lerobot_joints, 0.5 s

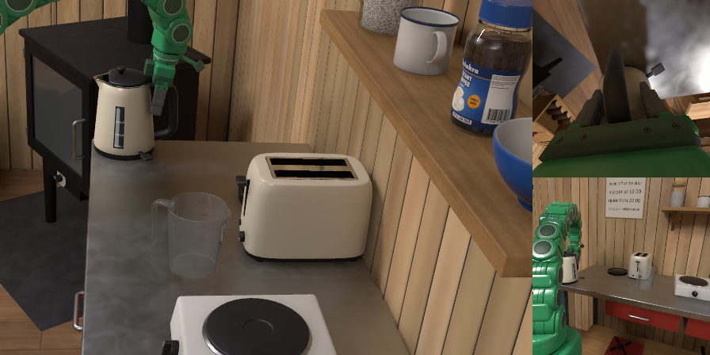R joints -25 15 1 14 2 30 -157, 651 291 127, -17 0 -99, 1 -100 0, 64. Camera 530 -1704 968, 19 87 -46, 98 -16 10
{"j1.pos": -25.3, "j2.pos": 14.5, "j3.pos": 1.0, "j4.pos": 13.8, "j5.pos": 2.4, "j6.pos": 30.0, "j7.pos": -156.7, "grip.pos": 68}

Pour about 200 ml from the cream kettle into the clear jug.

{"j1.pos": -25.4, "j2.pos": 14.6, "j3.pos": 1.0, "j4.pos": 13.7, "j5.pos": 2.4, "j6.pos": 30.1, "j7.pos": -156.7, "grip.pos": 23}
